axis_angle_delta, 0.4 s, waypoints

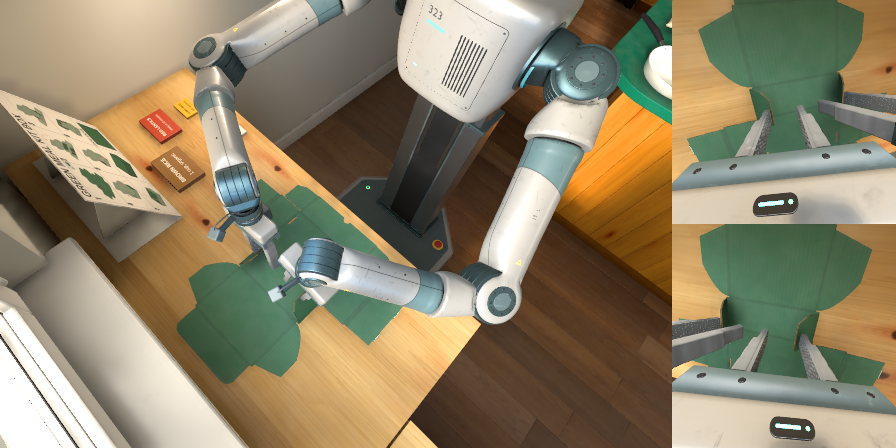R 617 -58 72, 0 22 -98, -1 -98 -22, 58. L 618 55 80, 0 -22 -98, -1 -98 22, 49. Base. Camera 832 271 983, -39 -26 -88, -68 73 9

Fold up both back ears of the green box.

right position: 0.1 0.6 -4.6; rotation: 1.00 -0.02 0.00 12.4; gripper: 3.0
left position: 0.0 -0.4 -5.3; rotation: -1.00 0.00 0.01 12.0; gripper: 3.0
base: 0.0 0.0 0.0
